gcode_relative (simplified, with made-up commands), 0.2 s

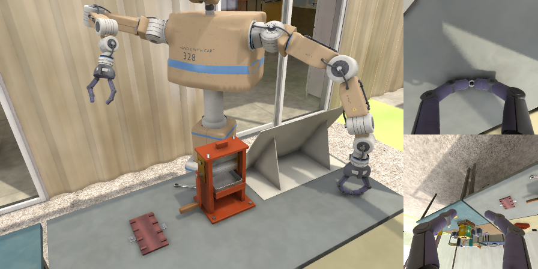R 400 -332 337, 53 7 -84, -24 97 -7, 54, tips 0 -35 146, 0 35 146. L 169 667 0, 0 0 -100, -33 94 0, 8, tips 0 14 129, 0 -11 130. Base. Camera 1208 592 788, -76 -42 -49, -46 89 -5

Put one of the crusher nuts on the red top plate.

T1 G91 G1 X0.0 Y0.0 Z0.0 A0.0 B0.0 C0.0 S54.2
T2 G91 G1 X2.0 Y-1.1 Z6.4 A0.0 B0.0 C0.0 S0.0
